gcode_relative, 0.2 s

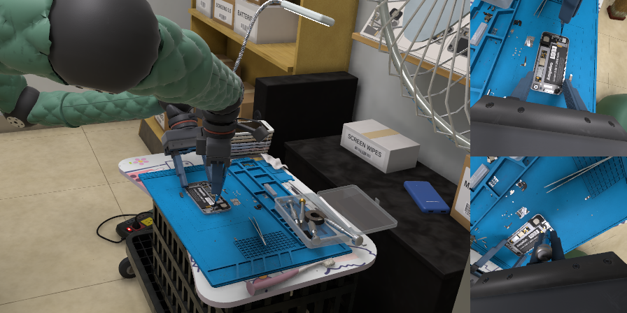R 760 -8 69, 0 0 -100, -10 -99 0, 10. L 729 104 24, 22 -64 -74, -94 -33 0, 56. Base. Camera 645 -1005 618, 14 89 -43, 99 -12 6

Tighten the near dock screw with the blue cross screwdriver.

T1 G91 G1 X0.3 Y0.2 Z-0.7 A0.0 B0.0 C0.0 S0.3
T2 G91 G1 X0.0 Y0.0 Z0.0 A0.0 B0.0 C0.0 S56.7
